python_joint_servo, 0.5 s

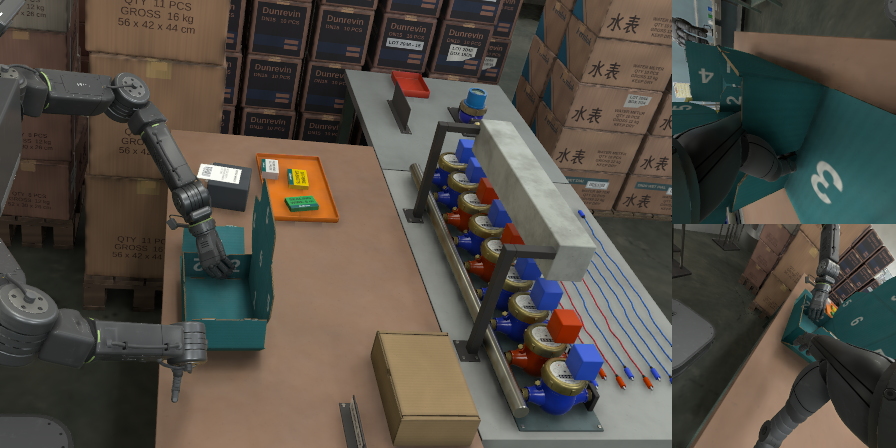R joints 87 65 -112 91 129 -51 -79, 472 -283 932, 0 0 -100, 10 100 0, 81, tips 12 -31 89, 18 110 90, 3 111 91, -11 111 88, -26 105 69. L joints 76 40 -111 88 65 -19 -40, 570 127 855, 56 13 -82, 1 99 17, 0, tips 11 -30 105, 17 -40 103, 4 -40 105, -11 -39 102, -23 -40 92. Torso joints 788. Base. Camera 424 -1370 2053, 21 81 -55, 97 -14 18
right.servo_j([1.522, 1.130, -1.951, 1.596, 2.246, -0.894, -1.382])
right.gripper.move(0.081)
right.move_thumb(0.012, -0.031, 0.089)
right.move_index(0.018, 0.110, 0.090)
right.move_middle(0.003, 0.111, 0.091)
right.move_ring(-0.011, 0.111, 0.088)
right.move_little(-0.026, 0.105, 0.069)
left.servo_j([1.321, 0.690, -1.944, 1.544, 1.142, -0.332, -0.702])
left.gripper.move(0.000)
left.move_thumb(0.011, -0.030, 0.105)
left.move_index(0.017, -0.040, 0.103)
left.move_middle(0.004, -0.040, 0.105)
left.move_ring(-0.011, -0.039, 0.102)
left.move_little(-0.023, -0.040, 0.092)
torso.move(0.788)
base.move(0.000, 0.000, 0.000)

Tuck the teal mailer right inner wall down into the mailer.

right.servo_j([1.455, 0.843, -1.908, 1.187, 2.382, -1.003, -1.537])
right.move_thumb(0.012, -0.032, 0.089)
right.move_little(-0.026, 0.104, 0.070)
left.servo_j([1.292, 0.692, -1.929, 1.537, 1.081, -0.321, -0.676])
left.move_thumb(0.015, -0.051, 0.097)
left.move_index(0.017, -0.037, 0.102)
left.move_middle(0.004, -0.035, 0.102)
left.move_ring(-0.010, -0.036, 0.101)
